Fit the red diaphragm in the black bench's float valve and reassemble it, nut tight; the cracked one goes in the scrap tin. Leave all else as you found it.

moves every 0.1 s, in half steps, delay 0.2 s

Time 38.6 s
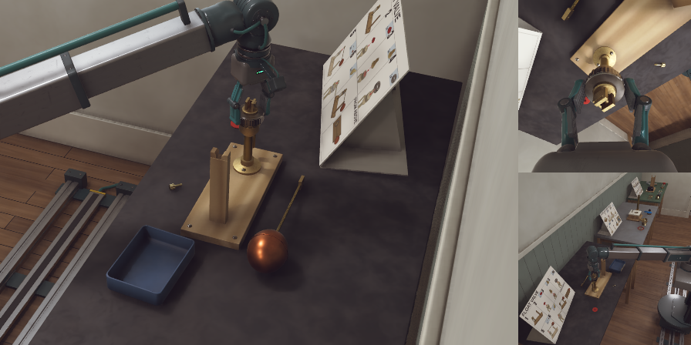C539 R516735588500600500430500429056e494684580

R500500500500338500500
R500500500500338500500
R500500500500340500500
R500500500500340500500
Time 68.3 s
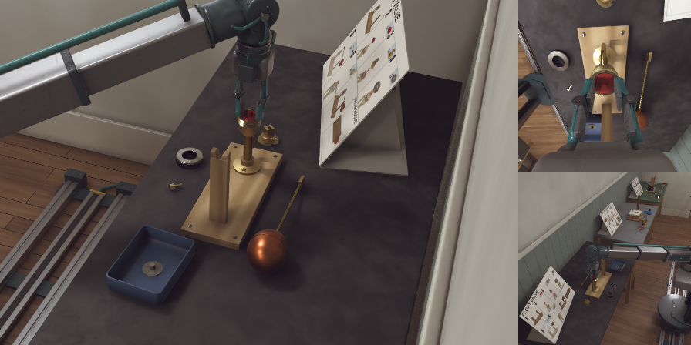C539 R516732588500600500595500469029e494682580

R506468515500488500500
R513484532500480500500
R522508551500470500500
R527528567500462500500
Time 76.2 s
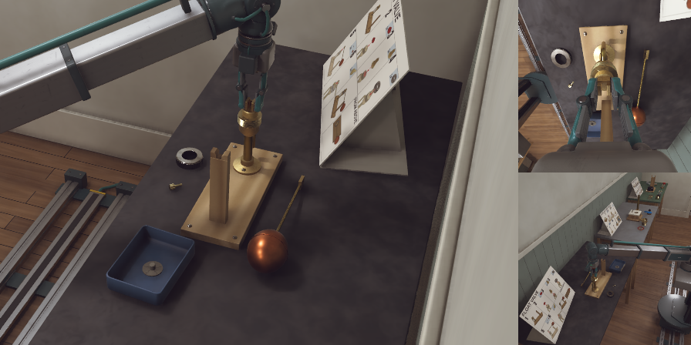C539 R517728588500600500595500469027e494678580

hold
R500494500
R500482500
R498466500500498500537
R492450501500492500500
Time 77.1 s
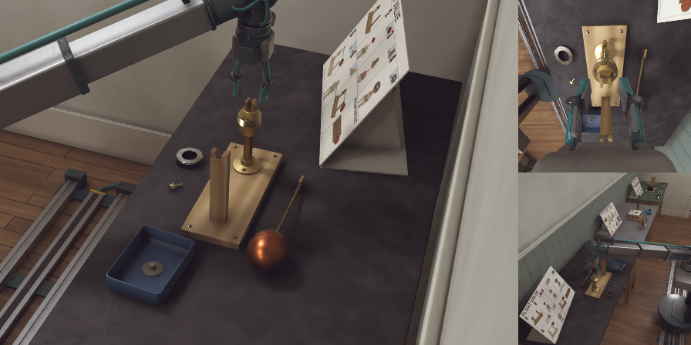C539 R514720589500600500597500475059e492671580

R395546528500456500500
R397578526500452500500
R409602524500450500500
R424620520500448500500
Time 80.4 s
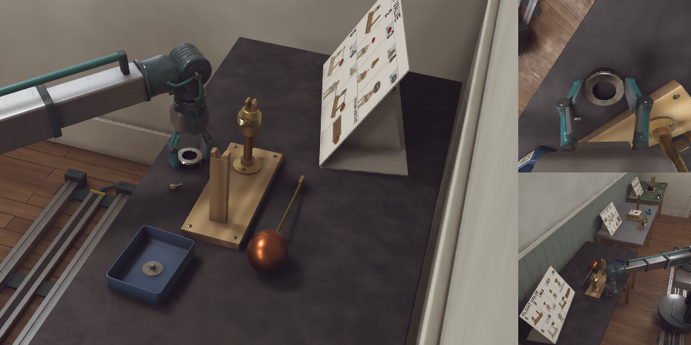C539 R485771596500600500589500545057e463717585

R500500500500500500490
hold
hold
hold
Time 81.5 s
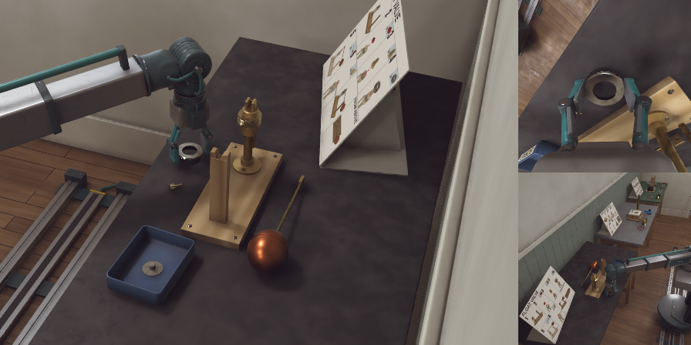C539 R485765596500600500587500550056e463711585

R510404496500452500500
R514406496500450500500
R517408495500450500500
R521408495500450500500
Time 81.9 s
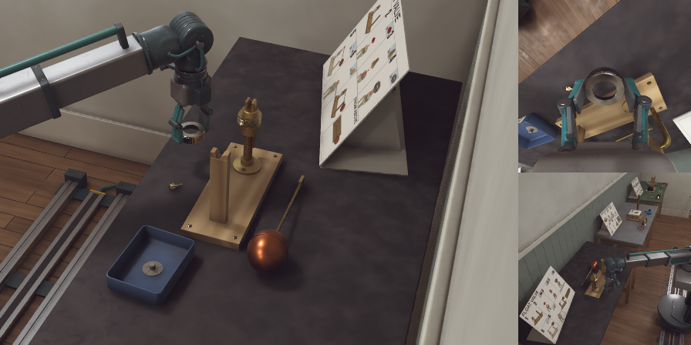C539 R487750596500600500571500571056e465698585

R527408492500450500500
R533410491500450500500
R543416489500450500500
R551422488500450500500
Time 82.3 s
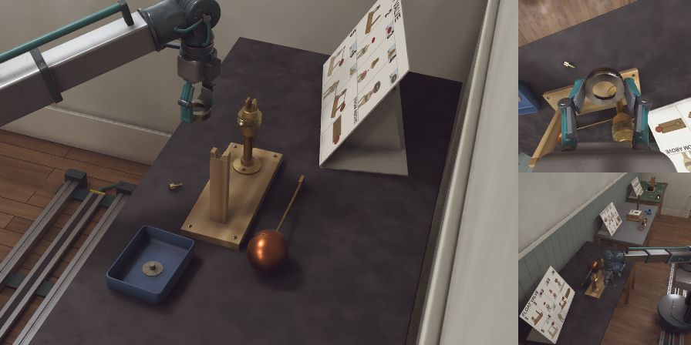C539 R491735595500600500548500588056e469685584

R562432484500450500500
R570442481500450500500
R579458478500450500500
R586474479500452500500
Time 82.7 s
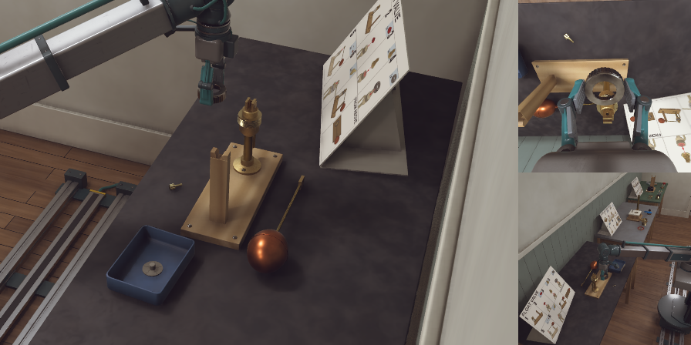C539 R501723592500600500519500598056e478674583

R582494479500454500500
R572510481500458500500
R550526486500470500500
R529534493500482498500
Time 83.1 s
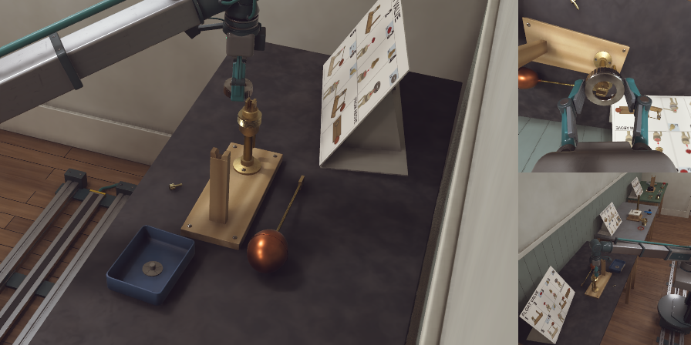C539 R513721589500600500496500600056e491672580

R512534498
R504526499
R500516498500498500500
hold
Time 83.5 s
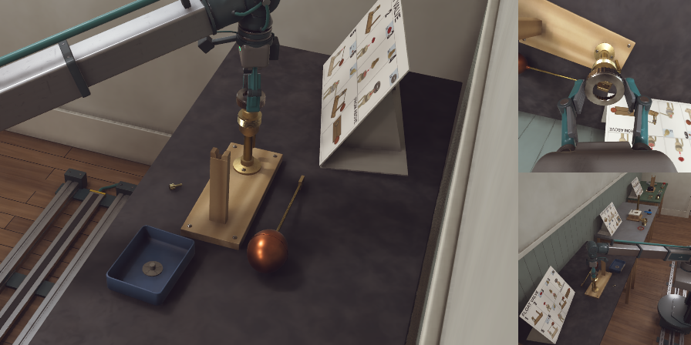C539 R516726588500600500488500599056e494677580

hold
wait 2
R500502500
R500506502
R500510502
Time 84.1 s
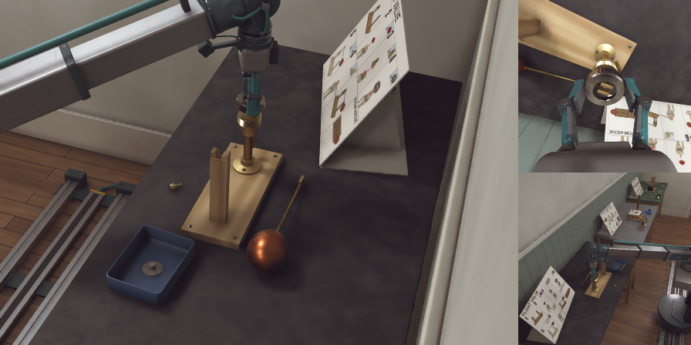C539 R516728588500600500488500599056e494678579

R500512500
R500512500
R500512500
R500512500
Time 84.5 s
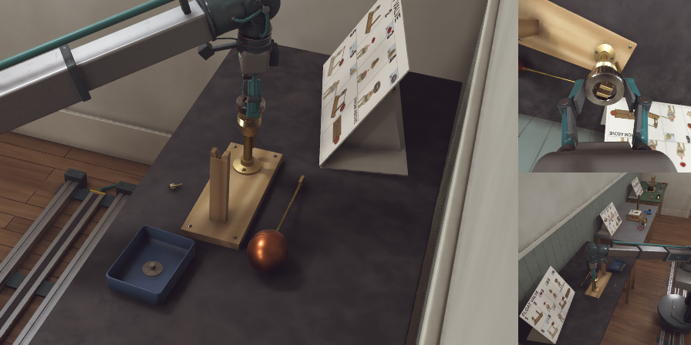C539 R516730588500600500488500599056e494679580

R500514500
R498514500
R498512500
R500512500
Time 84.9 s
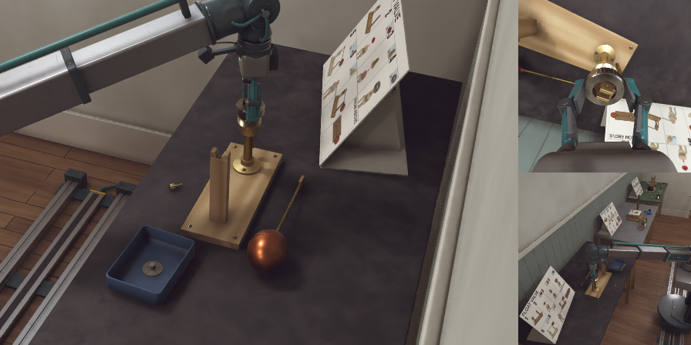C539 R516732588500600500488500599056e494681580

R500512500
R500512500
R500512500
R500510500
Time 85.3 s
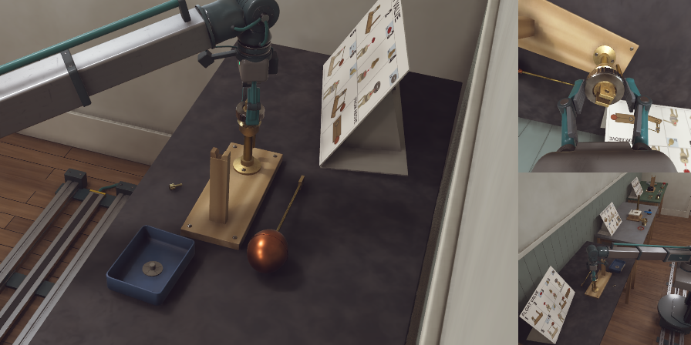C539 R516734588500600500488500599056e494683580

hold
hold
R500504500500550500500
R500504500500600500500
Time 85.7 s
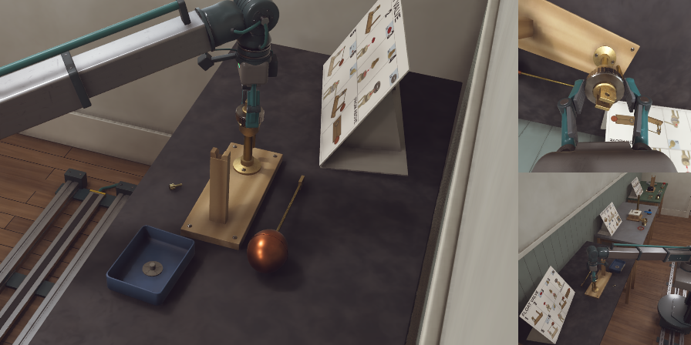C539 R516735588500600500488500599056e494684580

R500504500500640500500
R500504500500654500500
R500504500500660500500
R500504500500662500500
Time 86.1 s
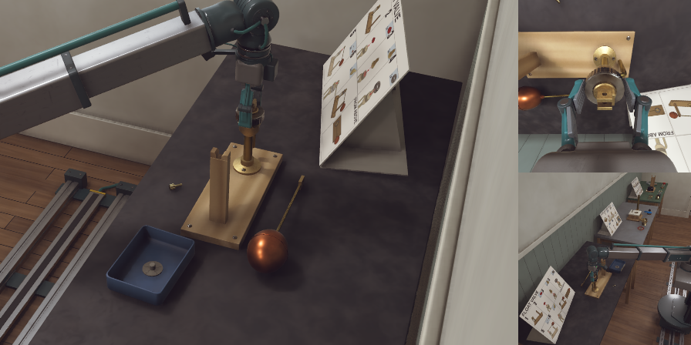C539 R516735588500600500547500588056e494684580

R500504500500662500500
R500504500500662500500
R500504500500662500500
R500504500500662500500
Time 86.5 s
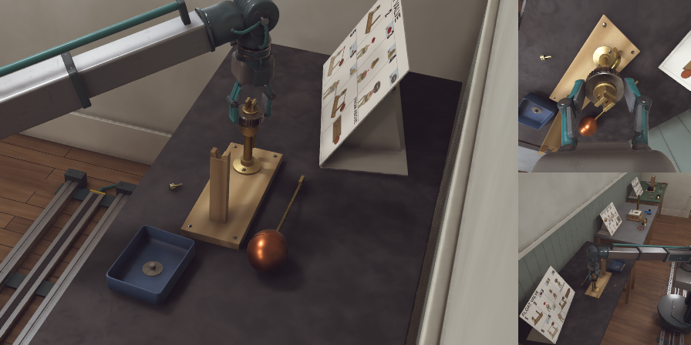C539 R516735588500600500598500519056e494684580

R500504500500662500500
R500504500500662500500
R500504500500662500500
R500504500500662500500
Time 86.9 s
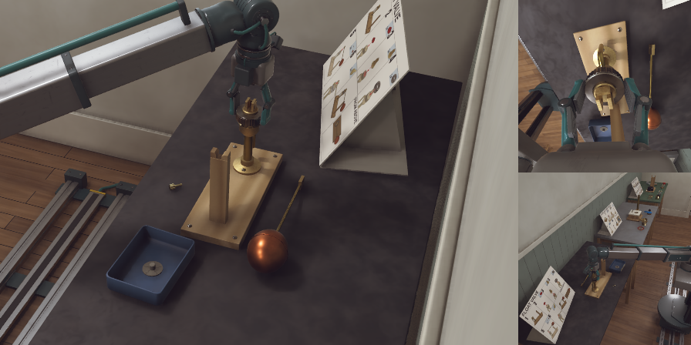C539 R516735588500600500577500436056e494684580

R500504500500662500500
R500504500500662500500
R500504500500662500500
R500504500500664500500
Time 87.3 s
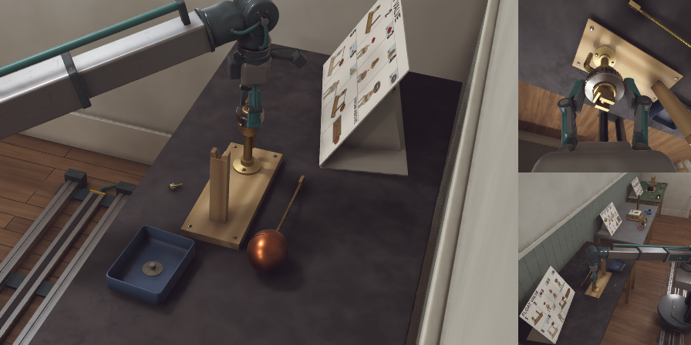C539 R516735588500600500499500400056e494684579

R500504500500664500500
R500504500500662500500
R500504500500662500500
R500504500500656500500
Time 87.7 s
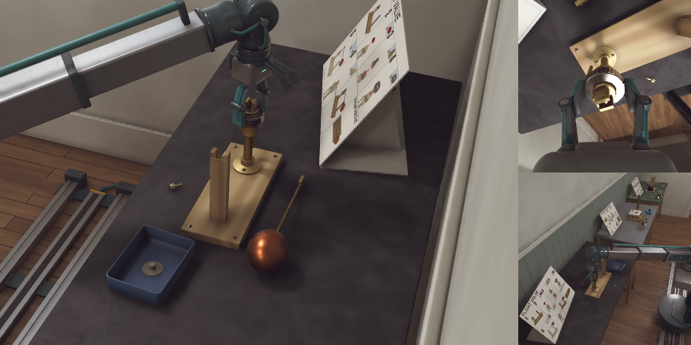C539 R516735588500600500421500438056e494684580

R500504500500624500500
R500504500500586500512
R500504500500548500500
hold
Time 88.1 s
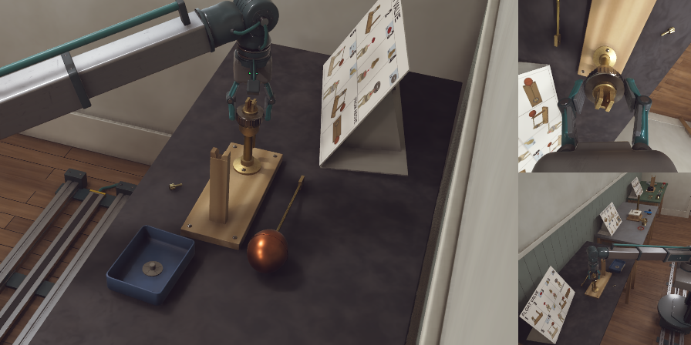C539 R516735588500600500400500506056e494684580

hold
R500500500500494500500
R500500500500452500500
R500500500500402500500
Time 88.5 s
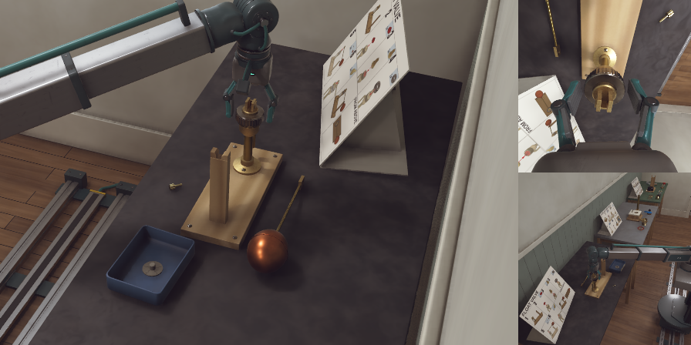C539 R516736588500600500401500515069e494685580

R500500500500364500500
R500500500500348500500
R500500500500342500500
R500500500500340500500
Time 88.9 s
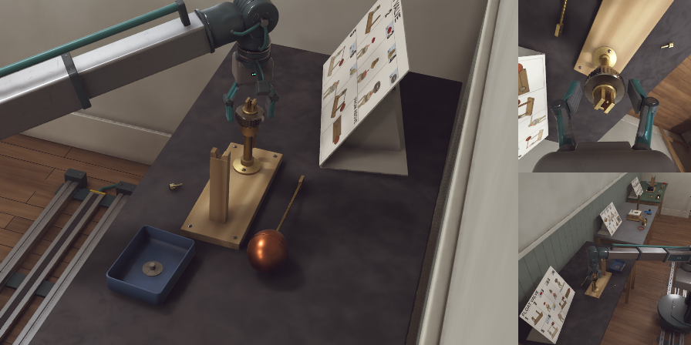C539 R516736588500600500410500456069e494685580

R500500500500340500500
R500500500500340500500
R500500500500340500500
R500500500500338500500
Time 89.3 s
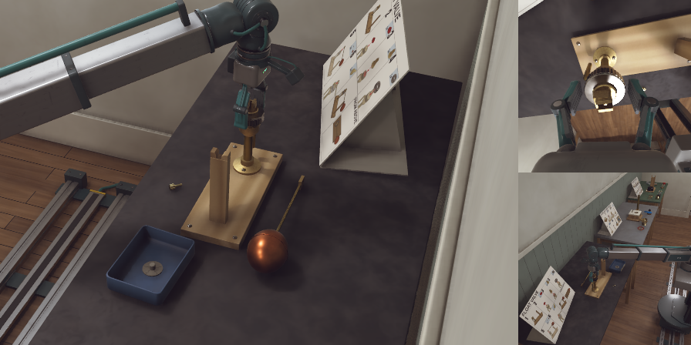C539 R516736588500600500477500403069e494685579

R500500500500338500500
R500500500500338500500
R500500500500340500500
R500500500500340500500
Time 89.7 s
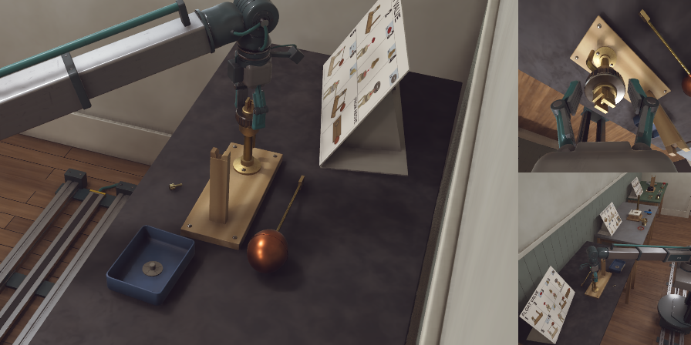C539 R516736588500600500562500421069e494685579

R500500500500340500500
R500500500500338498500
R500500500500338498500
R500500500500338498500
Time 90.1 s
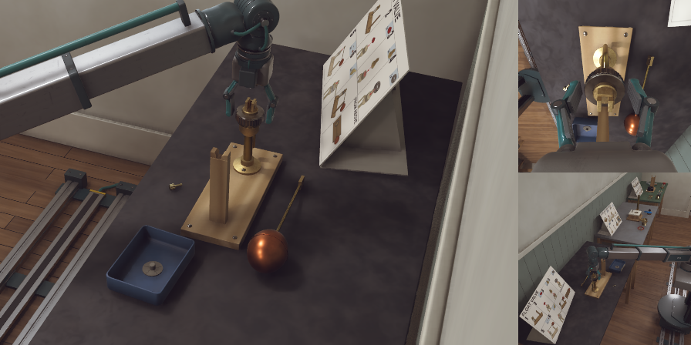C539 R516736588500600500600500498069e494685579

R500500500500340500500
R500500500500340500500
R500500500500340500500
R500500500500346500500
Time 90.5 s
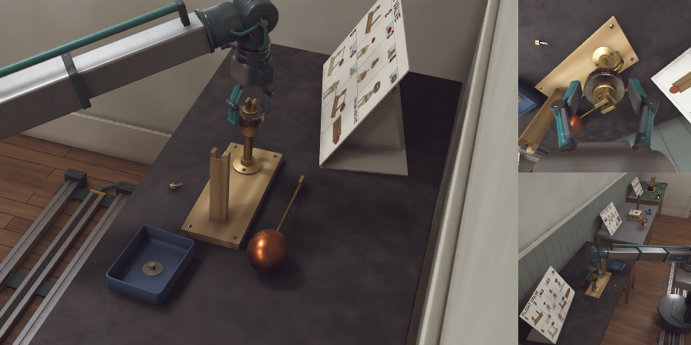C539 R516736588500600500565500576069e494685579

R500500500500376500500
R500500500500414500460
R500500500500454500460
R500500500500480500460
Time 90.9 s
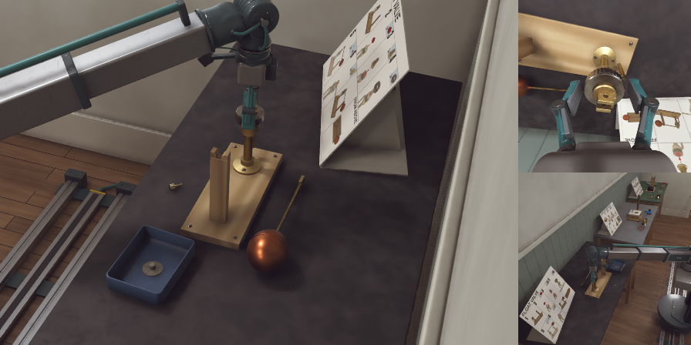C539 R516735588500600500497500600069e494685580

R500500500500494500460
R500500500500498500460
R500500500500500500490
R500500500500508500490
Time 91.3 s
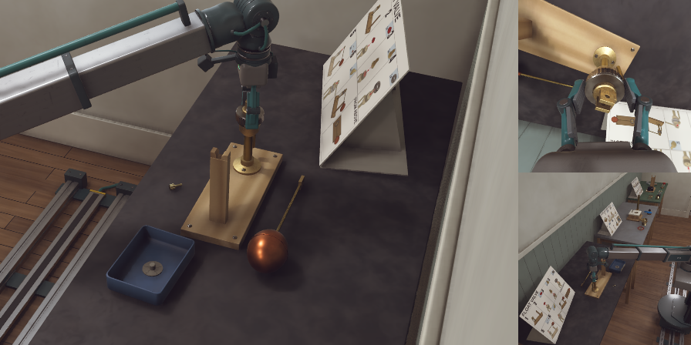C539 R516735588500600500488500599057e494685580

R500500500500550500490
R500500500500596500500
R500502500500634500500
R500502500500652500500
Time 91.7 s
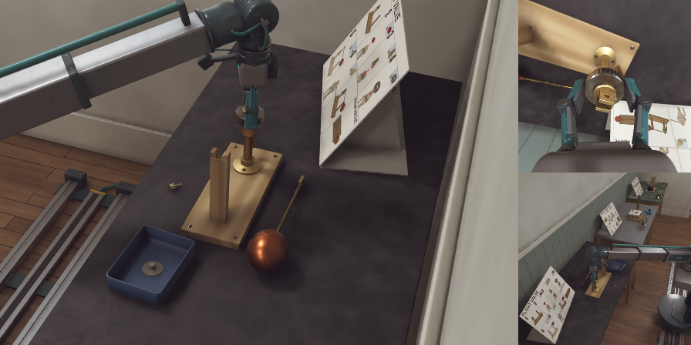C539 R516735588500600500509500600057e494685579

R500502500500658500500
R500502500500660500500
R500502500500662500500
R500502500500662500500
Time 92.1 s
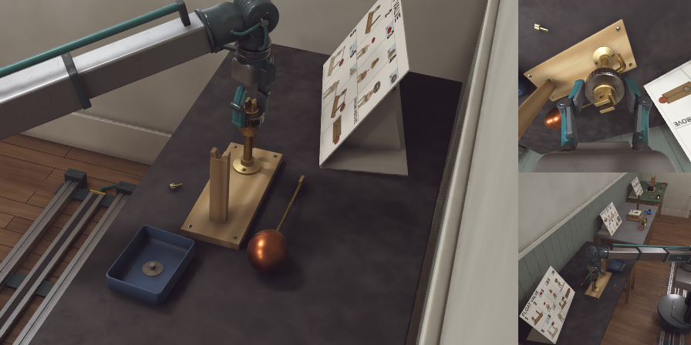C539 R516736588500600500587500550057e494685579

R500502500500662500500
R500502500500660500500
R500502500500660500500
R500502500500660500500
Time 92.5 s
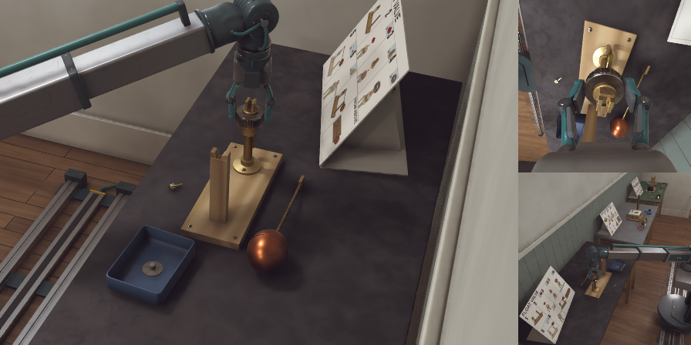C539 R516736588500600500597500474057e494685579

R500502500500662500500
R500502500500662500500
R500502500500662500500
R500502500500662500500
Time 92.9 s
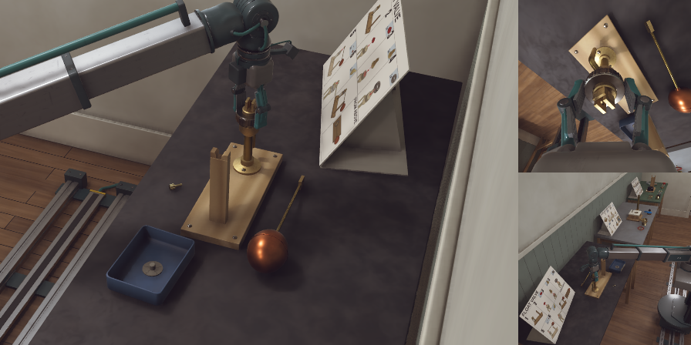C539 R516736588500600500541500409057e494685580

R500502500500660500500
R500502500500660500500
R500500500500660500500
R500500500500662500500
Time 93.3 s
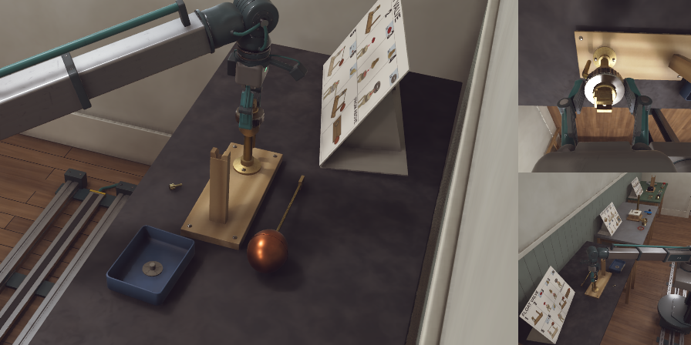C539 R516736588500600500455500410057e494685580

R500502500500662500500
R500502500500656500500
R500500500500624500500
R500500500500584500500
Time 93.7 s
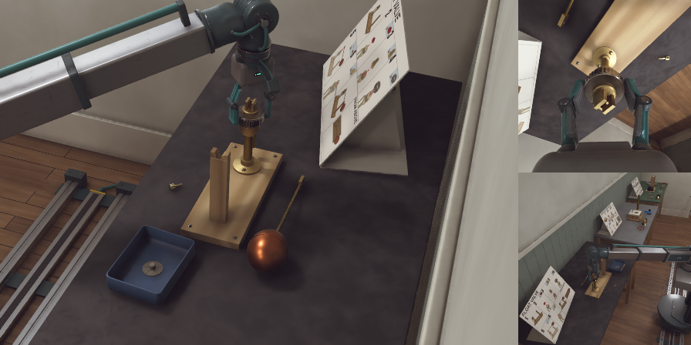C539 R516736588500600500401500488057e494685580

R500500500500546500500
hold
hold
hold
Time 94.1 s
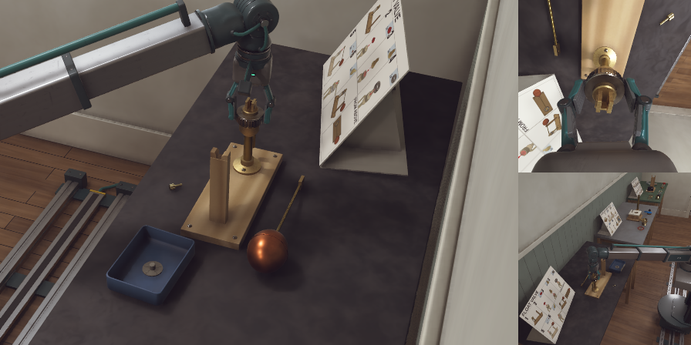C539 R516736588500600500401500515057e494685580

hold
R500500500500500500512
hold
hold
hold
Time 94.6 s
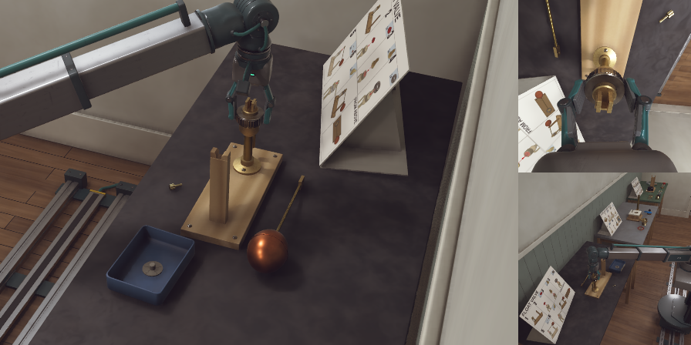C539 R516736588500600500401500516060e494685580

R500500500500492500500
R500500500500452500500
R500500500500404500500
R500500500500366500500
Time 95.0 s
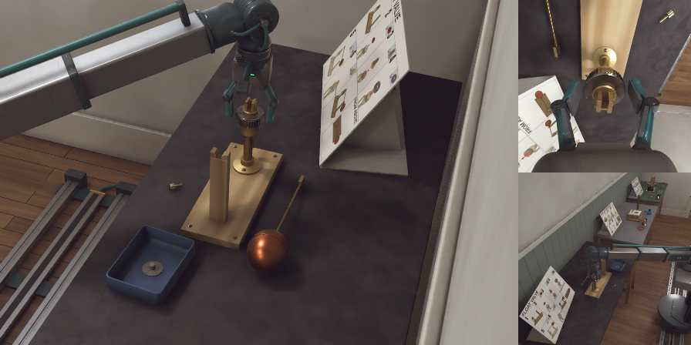C539 R516736588500600500401500514069e494685580

R500500500500348500500
R500500500500342500500
R500500500500338500500
R500500500500338500500
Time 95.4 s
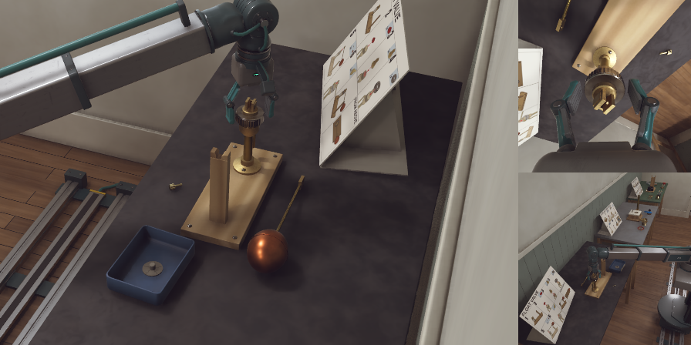C539 R516736588500600500422500438069e494685580

R500500500500338500500
R500500500500340500500
R500500500500340500500
R500500500500340500500
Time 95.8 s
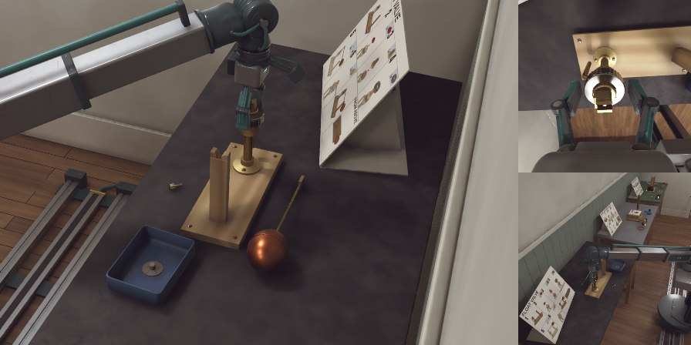C539 R516736588500600500489500401069e494685579

R500500500500338500500
R500500500500338500500
R500500500500338500500
R500500500500340500500
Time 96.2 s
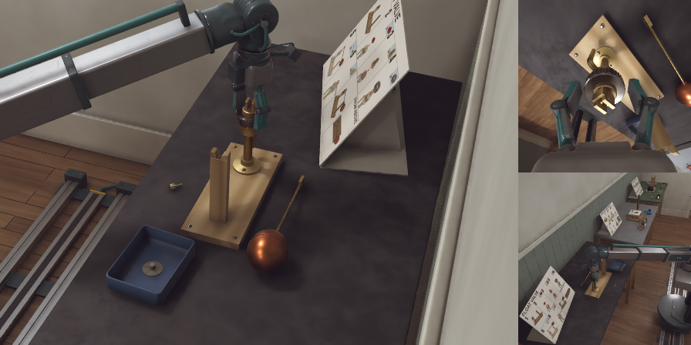C539 R516736588500600500577500437069e494685579

R500500500500340500500
R500500500500340500500
R500502500500340498500
R500502500500338498500
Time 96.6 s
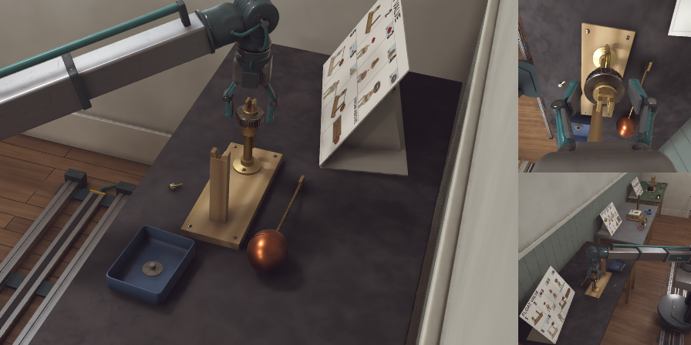C539 R516736588500600500600500509069e494685579

R500500500500338500500
R500500500500338500500
R500500500500346500500
R500500500500378500500
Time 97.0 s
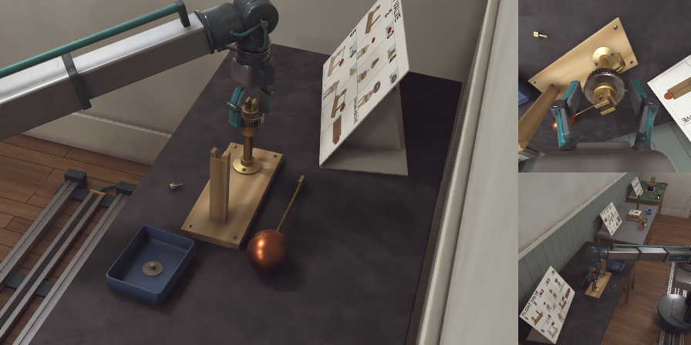C539 R516736588500600500556500583069e494685579

R500500500500416500460
R500500500500454500460
R500500500500478500460
R500500500500492500460
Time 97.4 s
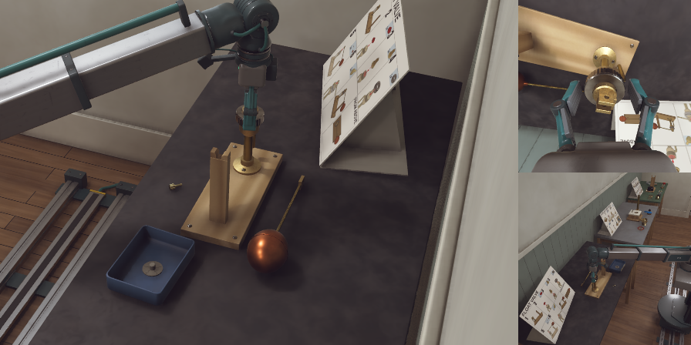C539 R516736588500600500491500600066e494685580

R500500500500498500460
R500500500500500500490
R500500500500508500490
R500500500500550500490
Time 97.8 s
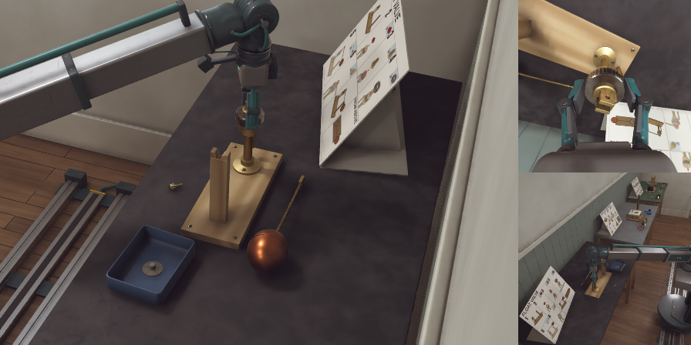C539 R516736588500600500488500599057e494685579

R500500500500598500500
R500500500500636500500
R500500500500652500500
R500500500500658500500
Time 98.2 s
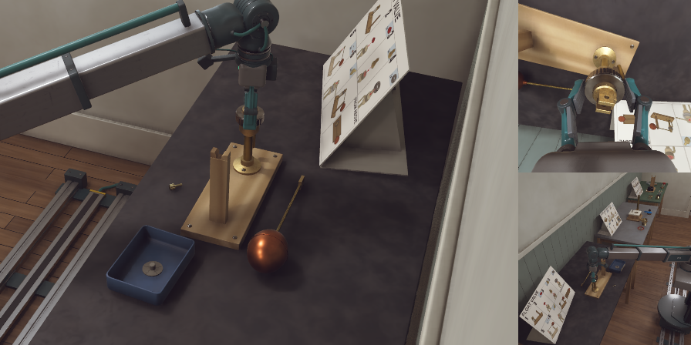C539 R516736588500600500518500598057e494685579

R500500500500660500500
R500500500500662500500
R500500500500662500500
R500500500500662500500
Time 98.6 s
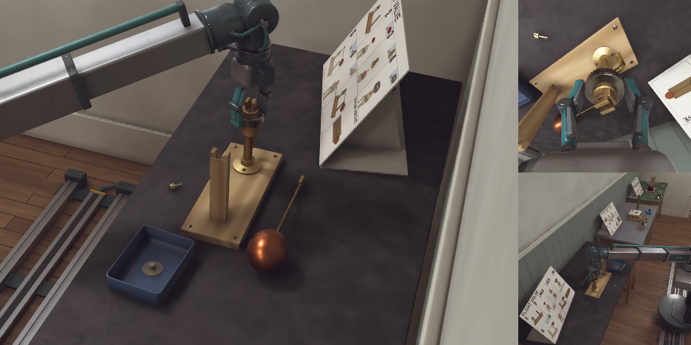C539 R516736588500600500587500550057e494685579

R500500500500660500500
R500500500500660500500
R500500500500660500500
R500500500500662500500
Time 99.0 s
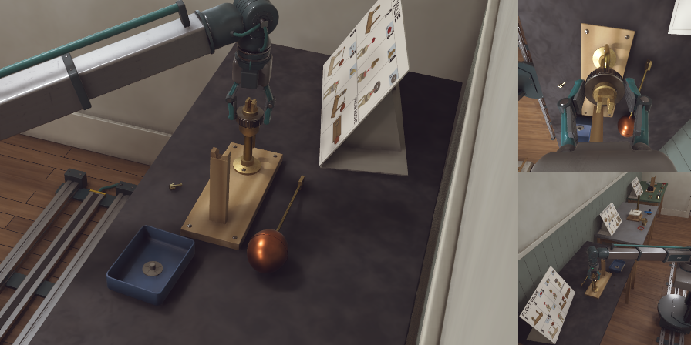C539 R516736588500600500593500464057e494685579

R500500500500662500500
R500500500500662500500
R500500500500660500500
R500500500500660500500
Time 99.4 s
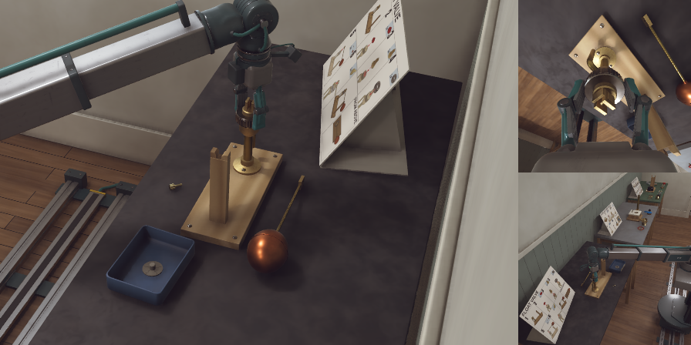C539 R516736588500600500531500405057e494685580

R500500500500660500500
R500500500500662500500
R500500500500662500500
R500500500500662500500
